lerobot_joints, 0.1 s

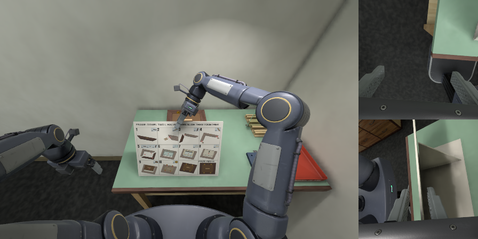R joints -7 44 17 69 9 87 -57, 464 9 1113, -43 50 -75, 87 0 -50, 29. L joints 28 -7 -1 120 -21 58 -19, 277 385 1042, 0 0 -100, 0 -100 0, 110. Torso joints 558. Base. Head 0 46. Camera 53 1 1574, 70 0 -72, 0 -100 0
{"right_j1.pos": -7.1, "right_j2.pos": 44.1, "right_j3.pos": 17.5, "right_j4.pos": 69.2, "right_j5.pos": 9.1, "right_j6.pos": 87.5, "right_j7.pos": -56.8, "right_grip.pos": 26, "left_j1.pos": 28.2, "left_j2.pos": -6.8, "left_j3.pos": -0.6, "left_j4.pos": 120.5, "left_j5.pos": -20.8, "left_j6.pos": 58.1, "left_j7.pos": -19.0, "left_grip.pos": 100, "t1.pos": 558.5, "forward.pos": 0.0, "left.pos": 0.0, "turn_left.pos": 0.0, "pan.pos": 0.0, "tilt.pos": 45.9}

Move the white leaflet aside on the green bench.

{"right_j1.pos": -7.0, "right_j2.pos": 44.2, "right_j3.pos": 17.4, "right_j4.pos": 69.2, "right_j5.pos": 9.1, "right_j6.pos": 87.5, "right_j7.pos": -56.9, "right_grip.pos": 0, "left_j1.pos": 28.2, "left_j2.pos": -6.8, "left_j3.pos": -0.6, "left_j4.pos": 120.5, "left_j5.pos": -20.8, "left_j6.pos": 58.1, "left_j7.pos": -19.0, "left_grip.pos": 100, "t1.pos": 558.5, "forward.pos": 0.0, "left.pos": 0.0, "turn_left.pos": 0.0, "pan.pos": 0.1, "tilt.pos": 45.9}
